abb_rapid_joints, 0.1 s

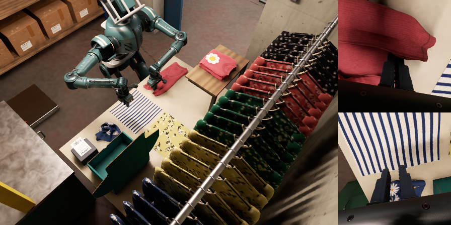R joints 105 76 -99 115 95 -93 -51, 391 -353 152, 1 0 -100, 100 -1 1, 16. L joints 88 4 -105 96 86 -75 92, 368 -57 15, 0 0 -100, -1 -100 0, 4. Torso joints 344. Base. Camera 1178 -892 1501, -33 42 -84, 76 65 3
T_ROB_R: MoveAbsJ [105.0,75.7,-99.2,114.6,95.0,-93.0,-50.7], vmax, fine, tool0;
T_ROB_R: g_MoveTo 15.5;
T_ROB_L: MoveAbsJ [87.9,4.3,-105.4,96.0,86.1,-74.7,91.9], vmax, fine, tool0;
T_ROB_L: g_MoveTo 3.7;
Set_torso [344.1];
Set_base [0.0,0.0,0.0];

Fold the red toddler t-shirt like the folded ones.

T_ROB_R: MoveAbsJ [105.0,75.7,-99.2,114.7,95.0,-93.0,-50.7], vmax, fine, tool0;
T_ROB_L: MoveAbsJ [89.2,5.7,-104.5,97.8,87.0,-76.1,92.6], vmax, fine, tool0;
T_ROB_L: g_MoveTo 0.0;
Set_base [-0.1,-0.2,0.0];
